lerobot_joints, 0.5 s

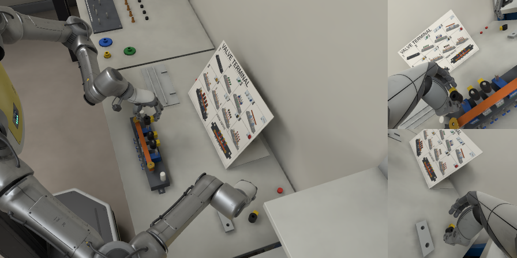R joints 39 56 -48 86 68 -45 -8, 712 -359 110, 4 -5 -100, 80 61 0, 49, tips 13 18 134, 26 83 136, 7 83 135, -11 44 71. L joints 40 38 -74 126 10 -88 86, 517 63 134, 1 -4 -100, -100 6 -1, 35, tips 14 -24 134, 26 -75 136, 7 -75 135, -11 -47 60. Torso joints 840. Base. Camera 380 -796 1221, 21 56 -80, 95 -32 2
{"right_j1.pos": 39.0, "right_j2.pos": 55.6, "right_j3.pos": -47.9, "right_j4.pos": 85.8, "right_j5.pos": 67.7, "right_j6.pos": -44.8, "right_j7.pos": -7.5, "right_grip.pos": 48, "right_thumb_x.pos": 13.2, "right_thumb_y.pos": 17.7, "right_thumb_z.pos": 134.2, "right_index_x.pos": 25.7, "right_index_y.pos": 83.2, "right_index_z.pos": 135.8, "right_middle_x.pos": 7.1, "right_middle_y.pos": 83.4, "right_middle_z.pos": 135.4, "right_ring_x.pos": -10.9, "right_ring_y.pos": 43.8, "right_ring_z.pos": 71.0, "left_j1.pos": 40.2, "left_j2.pos": 38.2, "left_j3.pos": -73.9, "left_j4.pos": 125.5, "left_j5.pos": 10.2, "left_j6.pos": -88.2, "left_j7.pos": 86.4, "left_grip.pos": 33, "left_thumb_x.pos": 14.3, "left_thumb_y.pos": -24.3, "left_thumb_z.pos": 133.9, "left_index_x.pos": 25.5, "left_index_y.pos": -75.2, "left_index_z.pos": 135.5, "left_middle_x.pos": 7.1, "left_middle_y.pos": -74.8, "left_middle_z.pos": 135.2, "left_ring_x.pos": -10.7, "left_ring_y.pos": -47.0, "left_ring_z.pos": 60.1, "t1.pos": 839.5, "forward.pos": 0.0, "left.pos": 0.0, "turn_left.pos": 0.0}

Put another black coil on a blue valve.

{"right_j1.pos": 44.1, "right_j2.pos": 45.6, "right_j3.pos": -49.5, "right_j4.pos": 63.2, "right_j5.pos": 73.3, "right_j6.pos": -39.8, "right_j7.pos": -22.8, "right_grip.pos": 48, "right_thumb_x.pos": 13.1, "right_thumb_y.pos": 17.3, "right_thumb_z.pos": 134.2, "right_index_x.pos": 25.0, "right_index_y.pos": 83.6, "right_index_z.pos": 135.8, "right_middle_x.pos": 7.1, "right_middle_y.pos": 83.3, "right_middle_z.pos": 135.4, "right_ring_x.pos": -11.0, "right_ring_y.pos": 44.2, "right_ring_z.pos": 70.4, "left_j1.pos": 39.6, "left_j2.pos": 38.2, "left_j3.pos": -74.2, "left_j4.pos": 125.0, "left_j5.pos": 9.7, "left_j6.pos": -87.4, "left_j7.pos": 86.2, "left_grip.pos": 19, "left_thumb_x.pos": 13.3, "left_thumb_y.pos": -37.3, "left_thumb_z.pos": 130.7, "left_index_x.pos": 24.6, "left_index_y.pos": -69.7, "left_index_z.pos": 134.2, "left_middle_x.pos": 6.9, "left_middle_y.pos": -68.3, "left_middle_z.pos": 133.2, "left_ring_x.pos": -10.7, "left_ring_y.pos": -47.1, "left_ring_z.pos": 60.1, "t1.pos": 839.6, "forward.pos": 0.0, "left.pos": 0.0, "turn_left.pos": 0.0}
